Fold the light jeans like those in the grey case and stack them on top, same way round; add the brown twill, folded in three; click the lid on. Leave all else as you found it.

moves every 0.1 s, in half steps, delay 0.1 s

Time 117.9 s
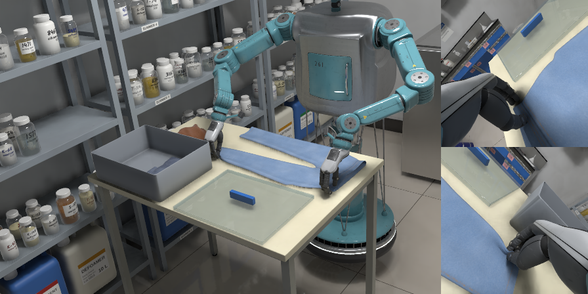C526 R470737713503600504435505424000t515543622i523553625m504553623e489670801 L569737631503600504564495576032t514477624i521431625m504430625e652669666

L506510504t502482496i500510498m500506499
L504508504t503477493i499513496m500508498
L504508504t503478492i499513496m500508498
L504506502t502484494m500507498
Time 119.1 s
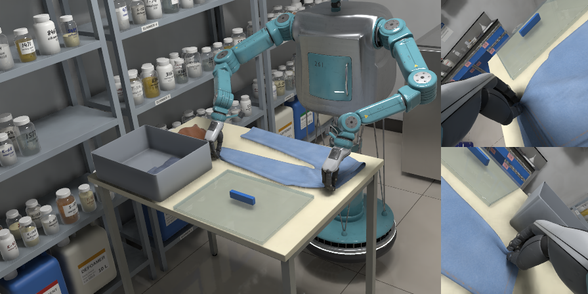C526 R470737713503600504435505424000t516542622i523553625m504553623e489670801 L570737633503600504565495576000t516458621i520443624m504443623e654669666

Lt503480491i500517493m501506498
Lm500507498
hold
Lt502479491i498517493m500507497
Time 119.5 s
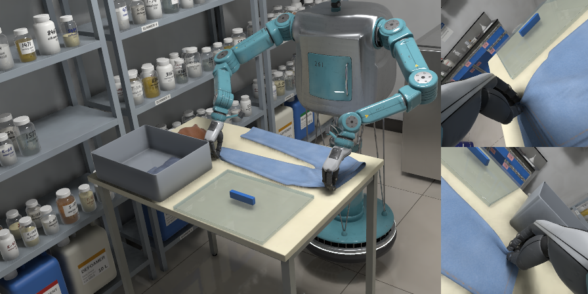C526 R470737713503600504435505424000t516542622i523553625m504553623e489670801 L571737634503600504565495576000t516458621i522443624m504445624e655669666

Li498518493
hold
Lt502478490i498519492m501507497
Lm500508497
hold
R500502500 L502504502500500500500
R500494500 L502498500t502477489i496519492
R500486500498500502500 L504492500498500502500
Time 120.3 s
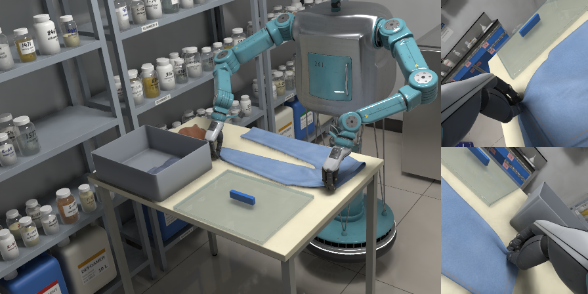C526 R470737713503600504435505424000t516543622i523553625m504553623e489670801 L571737634503600504565495576000t516457622i523444625m503446624e655669666

R502476500494500504500 L504484502496500504500
R504468504492500506500 L504478504494500506500m501508496
R506462508492500506500 L504474504492500506500e518488498
R508456510492500508500 L506472508490500506500e522486498
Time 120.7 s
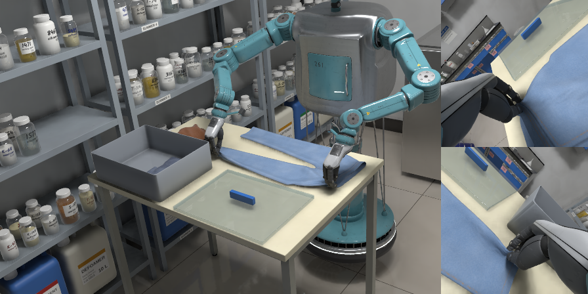C526 R471732713500600500435501424000t516543622i523553625m504553623e488669804 L571734634500600501565499576000t516458622i523445625m503446624e657668666

R510452514490500508500 L510468512490500508500
R516452520490500510500 L514468516490500510500
R522452526490500510500 L518468518490500510500
R528452532488500510500 L520468522488500510500
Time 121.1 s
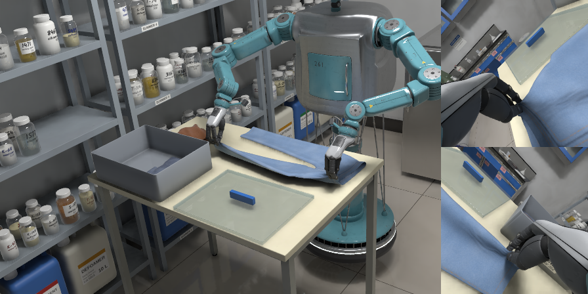C526 R473721717493599492436490424000t516543622i524553625m504553623e486665813 L573726637494600493564510576000t516458622i523445625m503447624e665665666

R530456536488500510500 L524470526488500510500
R534460540488500510500e500482550 L526474530488500510500
R536464542488500510500e502482548 L528478530488500510500
R538472544490500510500e504486548 L526480530488500510500
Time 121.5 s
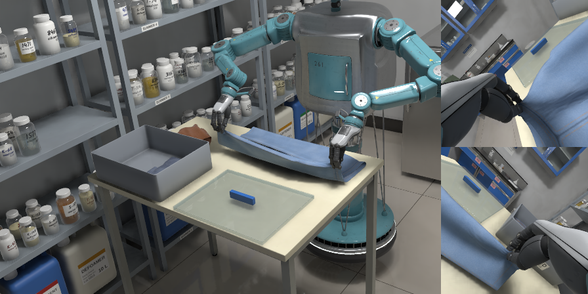C526 R480712725486598483437478426000t515543622i524553625m504553623e486662824 L578720642487598484563521574000t516458622i523445625m503447624e674664668

R538480544490500510500 L528486532490500510500
R536484542490500508500 L526490530490500510500
R532490538492500508500 L524492528492500508500
R528494534492500506500 L522496526492500506500i497519491
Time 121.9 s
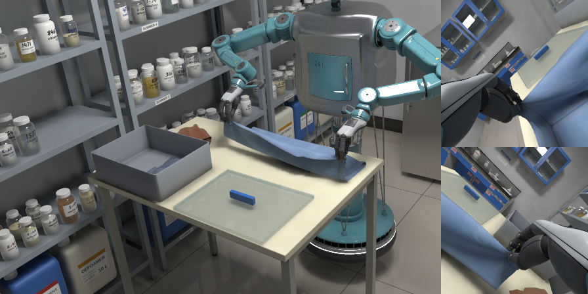C526 R486708732480595476438469427000t515543622i524553625m504552623e487661831 L583717647480595477561531573000t516458622i523445625m503447624e680664670

R524498530494500506500 L520500520494500506500
R520500522496500504500 L514500516496500504500m501507497
R512500514498500502500 L510500510496500502500
R506500508498500502500 L506502506t505476489
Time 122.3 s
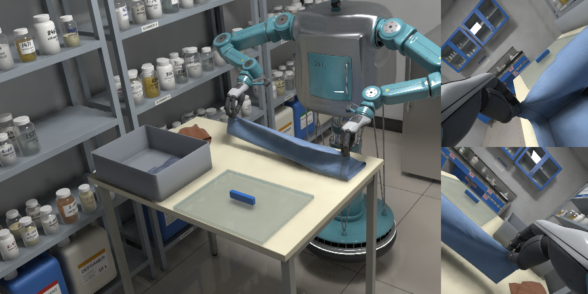C526 R492707739476593472440463429000t515543622i524553625m504552623e489660837 L587716652476593472560537571000t513457622i516443625m503447623e684664673

Li503521491
R500502502 L500500500
hold
Lm501508496
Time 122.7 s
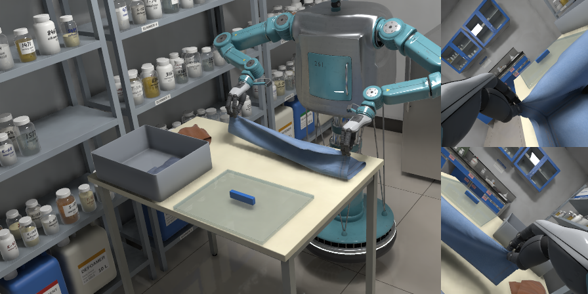C526 R492707740475592471440462429000t515543622i524553625m504552623e489660838 L587717653476593471560538571000t516457623i521444626m504447624e685664673

hold
L500500500500500502500
hold
hold
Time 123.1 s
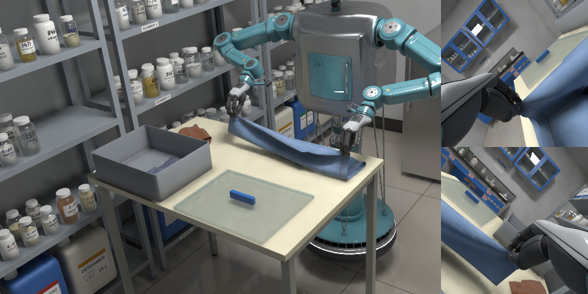C526 R492707740475592471440462429000t515543622i524553625m504552623e489660838 L587717653476593471560538571000t516457623i523444626m504447624e685664673

hold
hold
hold
hold
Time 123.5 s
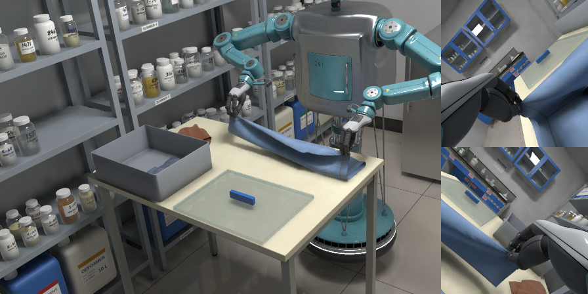C526 R492707740475592471440462429000t515543622i524553625m504552623e489660838 L587717653475592471560538571000t516457623i523444626m504447624e685664673

hold
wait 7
R502500504496500502500 L502500502498500502500
R506502508492500506500 L506500502494500504500
R510506514488500512500 L512502504490500506500
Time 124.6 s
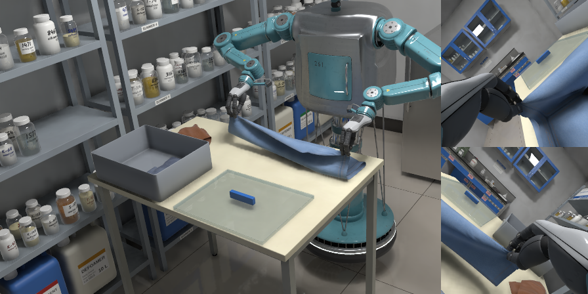C526 R493707740474591468441459430000t515543622i524553625m504552623e489661839 L588717653474592469559540570000t516457623i523444626m504447624e686665674

R514510518484500516500 L516504508488500510500
R518514524480500518500 L520506512486500514500
R522520530478500520500 L522508514484500516500
R526524532478500520500 L522512514482500516500
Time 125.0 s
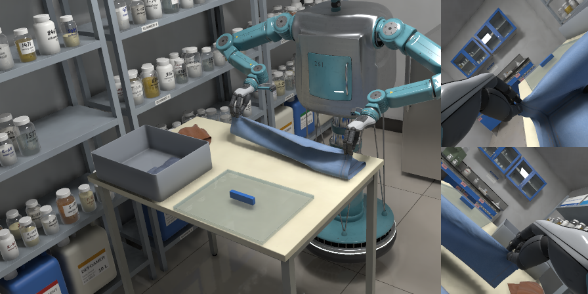C526 R496710745463582457447443437000t515543622i524553625m504552623e492664843 L591717655466585460555552565000t516457623i523444626m504447624e690666677

R530528534478500518500 L522516516482498514500
R532534536482500516500 L524520518482498514500e508516512
R534540538486500514500 L524524520484500514500
R536542540488500512500e516530502 L522528520484500512500
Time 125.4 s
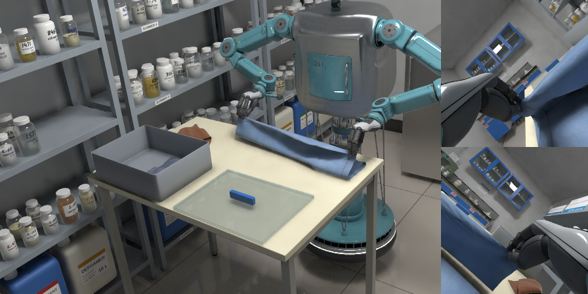C526 R502715751455572447454431445000t515543622i524553625m504552623e495669845 L595720658459577451549564559000t516457623i523444626m504447624e691669679

R536544540490500508500 L520530520486500510500
R532544536494500506500 L516530518490500510500
R528544532496500504500 L514530516492500508500
R522540526 L510530512492498506500
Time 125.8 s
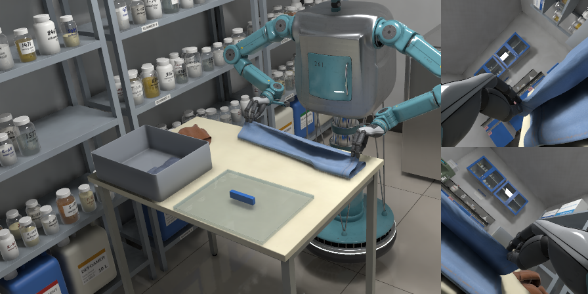C526 R510725759452565442458424450000t515543622i524553625m504552623e500676846 L599727663452568445544573552000t516457623i523444626m504447624e692675682

R518536520498500502500 L508528508494498504500
R512530512 L506524504496500502500
R508524508500502502500 L506520504496500502500
R506518506 L504514502
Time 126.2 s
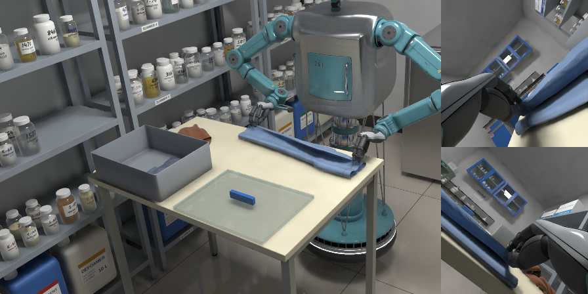C526 R513731762451564441459423451000t515543622i524553625m504552623e503681846 L600732664451565442542576549000t516457623i523444626m504447624e691678684

R504512504 L502508500
L500504500
hold
hold
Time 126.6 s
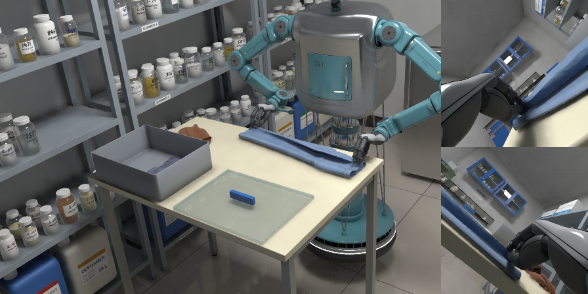C526 R513733763450564441458423451000t515543622i524553625m504552623e503682846 L600733664451564441542577549000t516457623i523444626m504447624e690679684

hold
R502500504 L504500502
R506502506 L508502506
R506502508 L510502508
R506502506t503523489 L508502506
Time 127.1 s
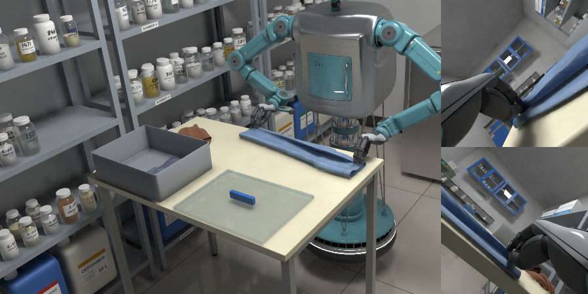C526 R514733764450564442458423451000t515543622i524553625m504552623e503682846 L601733665451565442542576549000t516457623i523444626m504447624e691679685

R502498502t502516493i497488494m500497498 L502498500t501484493i497515494m500505498
R498496498t501503499i498498498m500502500 L498494496t500497498i498506497m500500499
R496494496t500489502i498509500m500510502 L496492494t499512502i498494500m500491501
R496494496t500492503i498505501m500506502 L496492494t499507502i499498500m500496501
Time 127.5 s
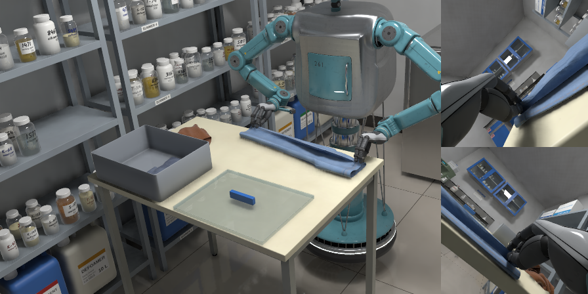C526 R514732764450564442458423451000t515541623i523556625m504556624e504682846 L601733665451565441542576549001t516460623i522443626m504444625e691679685

R496494498t500486502i498510500m500510501 L496492496t499512502i499493500m500491501
R496494498t500490500i499508500m500507500 L496494498t500510500i500492499m500492500
R498496498t500493500 L498498498t500507500i500493500m500493500
L500500500i500496500
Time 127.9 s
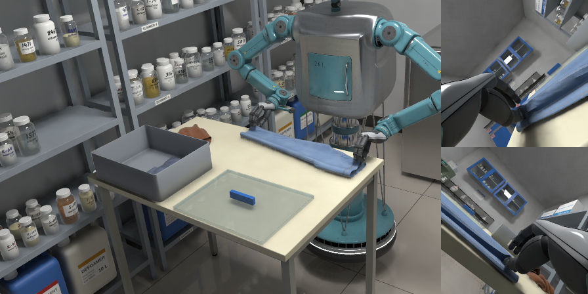C526 R513731763450564442458423451021t515529624i521565625m504565625e503681846 L601731665451564441542576549020t515471625i521436625m504435625e691678685

R506498504 L506500506
R510498510 L510498512
R514498516 L514496516
R516496518 L516494516
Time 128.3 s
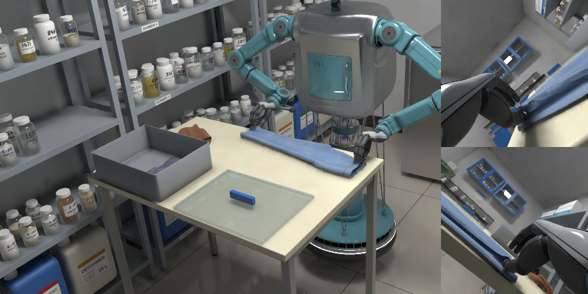C526 R515731765450564442458423451025t515527625i521567625m504566625e504681847 L602731667451564442542576549024t515473625i521433625m504434625e692678685

R516490518 L516490518
R516484518 L514486518
R514480516 L512480514
R510474512 L510474512
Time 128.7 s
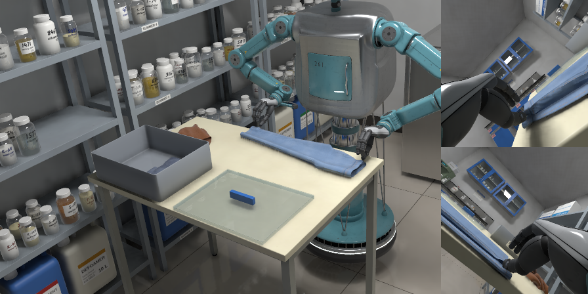C526 R518729769450564442458423451025t515527625i521567625m504566625e504680849 L605729670451565441542576549024t515473625i521433625m504434625e694676686

R506472506e492486504 L506470508
R504472504 L504472504
R500482502 L502482502
hold
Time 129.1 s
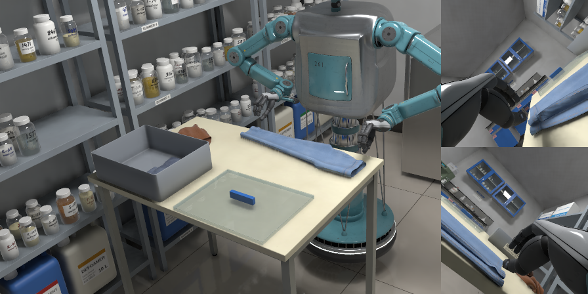C526 R519723770450564442458423451025t515527625i521567625m504566625e503677850 L606723671451565442542576549024t515473625i521433625m504434625e697673685

hold
hold
R498500496502500498500
R494500492504500496500
R488498486510500492500
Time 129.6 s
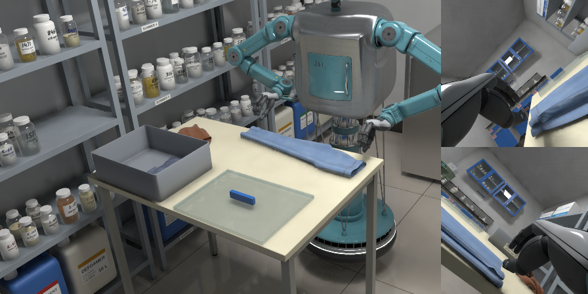C526 R519723770451565442458424450025t515527625i521567625m504566625e503677850 L606723672451564441542576549024t515473625i521433625m504434625e697673685

R480496478514498488500m500501500
R472496470520498484500
R466496462524498480500t500499499i500501500
R464496460524498478500
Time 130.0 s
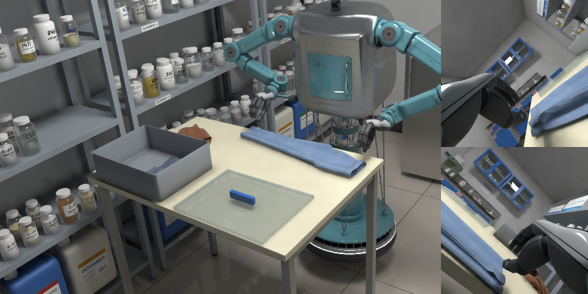C526 R514723765458576451452435441025t515527625i521567625m504567625e500673850 L606723672451564441542576549024t515473625i521433625m504434625e697673685

R464498460524496478500t500499500m500501500
R466500462526496478500i500501500
R466498462526494478500t500499500i500502500m500502500
R470496466526494478500t500499500
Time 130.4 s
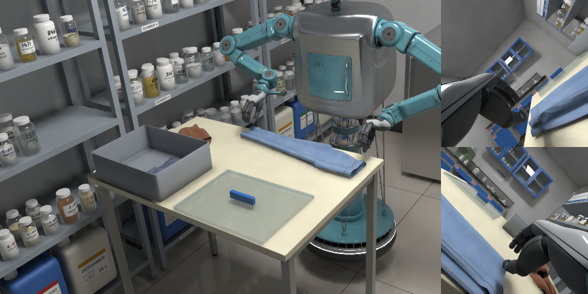C526 R508723756472589465445455430027t515526624i521568625m504568625e495666848 L606723672451564441542576549024t515473625i521433625m504434625e697673685

R476496472526492480500t500498500i500502500m500502500
R482498482524486482500
R486498488522480484500t500498500i500502500m500502500
R490500494520476486500t500498500
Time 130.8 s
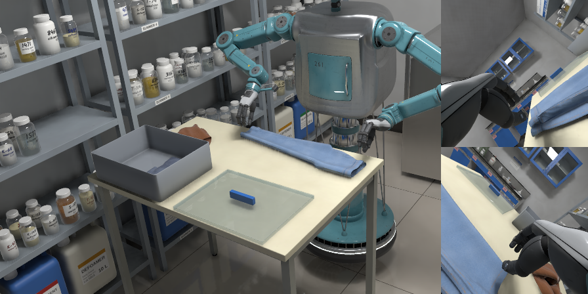C526 R503722751488598482448479417031t515524624i521570625m504570625e491659844 L606723672451564441542576549024t515473625i521433625m504434625e697673685

R492502496516474490500t500498500m500502500
R492502498514472492500m500501500
R492502498512468494500t500498500i500501500m500501500
R494502498512468496500m500501500
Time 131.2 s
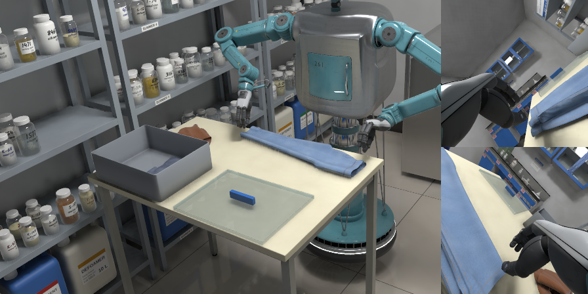C526 R502723751497600492466491406035t515522624i521571625m504572625e491655845 L606723672451564441542576549024t515473625i521433625m504434625e697673685

R494504500510468496500t500498500i500502500
R496504500508468496500m500501500
R496504500508466498500i500502500m500501500
R496504502506466500500m500501500
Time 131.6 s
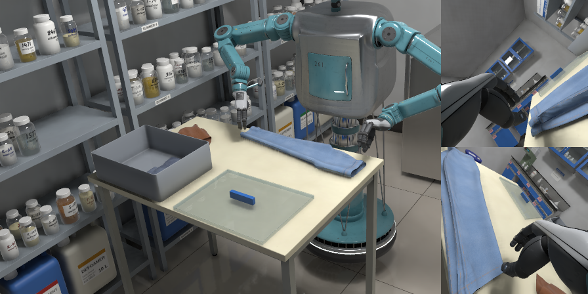C526 R501723751500600497486497401037t515521624i521573625m504573625e490654844 L606723672451564441542576549024t515473625i521433625m504434625e697673685

R496502502504466500500t500498500m500502500
R498502502502466500500e494488492
R500504502502466500500i500501500
R500506504500466500500
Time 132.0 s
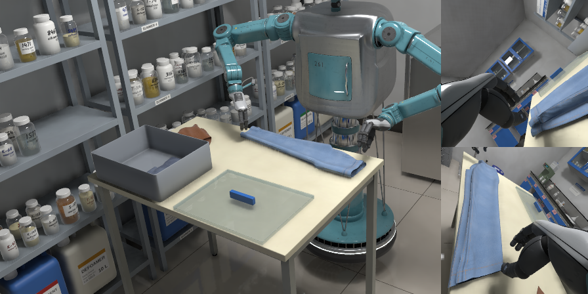C526 R500724751500600500511500401040t515519624i521574625m504575625e489652843 L606723672451564441542576549024t515473625i521433625m504434625e697673685

R502508508500466500500t501499500i500501500m500501500
R504506510498466500500
R506506510498466500500t500499500i500501500m500501500
R506508512498466498500t500499500
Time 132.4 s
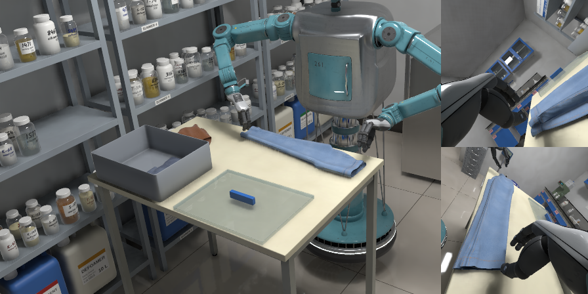C526 R501725753500600499537499407042t515518624i521575625m504576625e489652842 L606723672451564441542576549024t515473625i521433625m504434625e697673685

R508508514496466498500t500499500i500501500m500501500
R510508516494466498500t500499500
R510508518494466496500t500499500i500501500
R510508518494466496500
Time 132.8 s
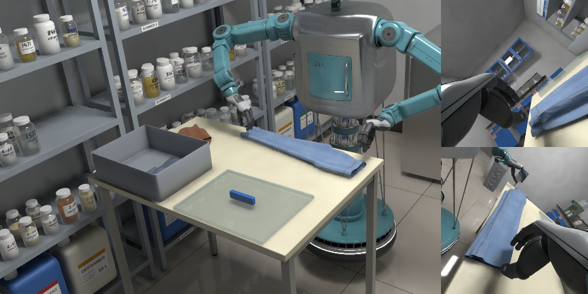C526 R503727757503600496559495419044t515517624i521576625m504577625e489653842 L606723672451564441542576549024t515473625i521433625m504434625e697673685

R510508516494468496500
R510508516494472494500
R508506512494478494500
R506504508496486496500
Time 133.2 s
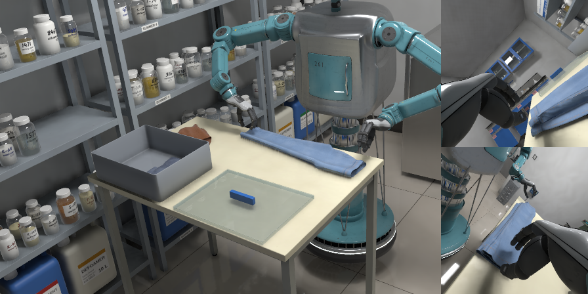C526 R505728759508599493572490432045t515517624i521577625m504577625e489654841 L606723672451564441542576549024t515473625i521433625m504434625e697673685

R504504504498492498500
R502502502
hold
hold
hold
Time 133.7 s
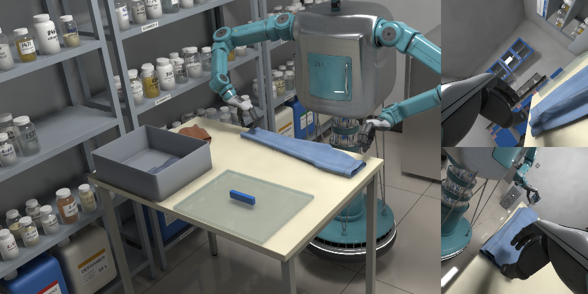C526 R506729760509599492576488436045t515517624i521577625m504577625e489655841 L606723672451564441542576549024t515473625i521433625m504434625e697673685

R500504500
R500508500
R500512500
R500516500
R498520500
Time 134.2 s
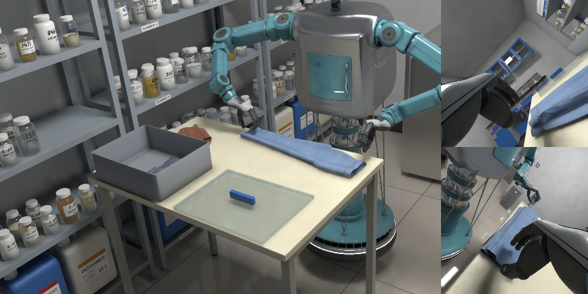C526 R505730760509599492576488436045t515517624i521577625m504577625e489655840 L606723672451564441542576549024t515473625i521433625m504434625e697673685

R498522500500500498500
R500522498
R500520498
R500514500
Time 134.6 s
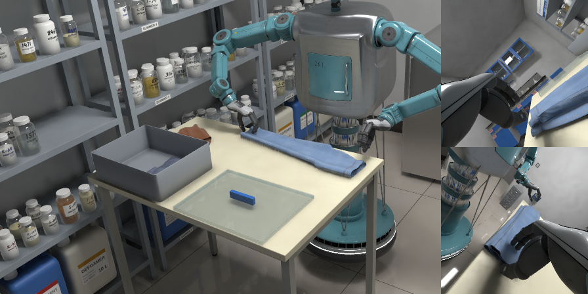C526 R505735760510599492576487436045t515517624i521577625m504577625e489658839 L606723672451564441542576549024t515473625i521433625m504434625e697673685

R500510500498500500500
hold
Rt500501500i500499500m500499500
Rt500503500i500498500
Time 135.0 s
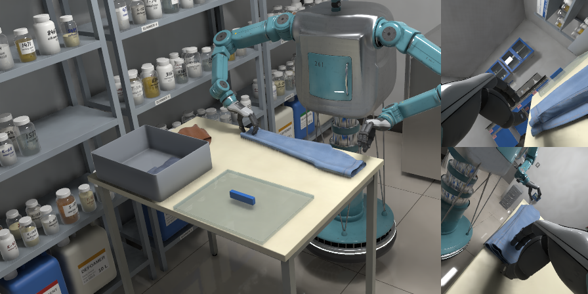C526 R505736760510599491575487436045t516517624i521577625m504577625e489658839 L607723672451564441542577549024t515473625i521433625m504434625e697673685

R502510500t500508499i500495499m500497499
R504510498498498496500t500516498i500490499m500494499
R506510498t500518497i500490499
R506508498496500496500t501522494i499487497m500492498
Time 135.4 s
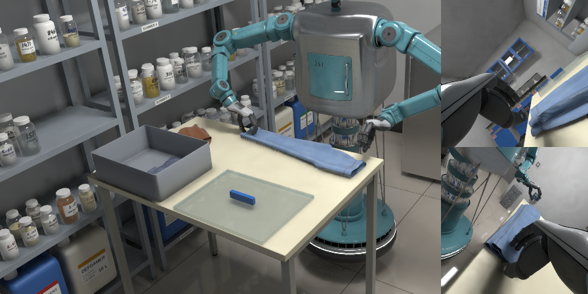C526 R505736760510599491576487436035t516522623i521572624m504574625e489658838 L606723672451564441542576549024t515473625i521433625m504434625e697673685

R506504498t501515496i499490497m500492498
R504502498496500496500t501509498i500492498
R502502498m500495500
R502502498498500496500t500501500i500497500m500496500
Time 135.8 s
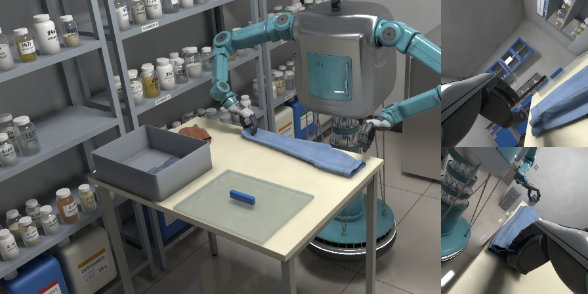C526 R507737759513599489575483436007t517541619i520561622m504566623e489659838 L606723672451564441542576549024t515473625i521433625m504434625e697673685

R502502498498500496500t500501500
R502502496496500496500t500501500m500496500
R502502496496500496500t500504500i500497500m501496500
R504502498496500496500t500505499i500496500
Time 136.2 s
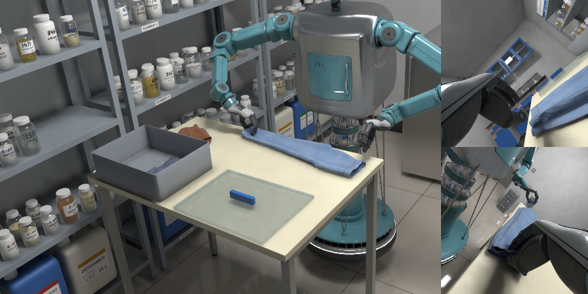C526 R507737758516598487575479437006t517540620i521559622m504563624e489660838 L606723672451564441542576549024t515473625i521433625m504434625e697673685

R504502498496500496500t500508498i500494499m500496499
R502502498496500496500t501511497i500492498m500495499
R502504498496500496500t501513495i500490497m500494498
R504502498t501517493i499487495m500493498
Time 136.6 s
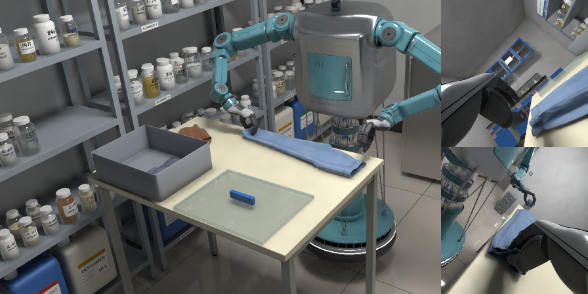C526 R508737758518597484574476437002t517542621i521558623m504560623e489661838 L606723672451564441542576549024t515473625i521433625m504434625e697673685

R504502496t501518492i499485495m500493498
R504502496
Rt502519491i499484494m500494498
Rt502520491
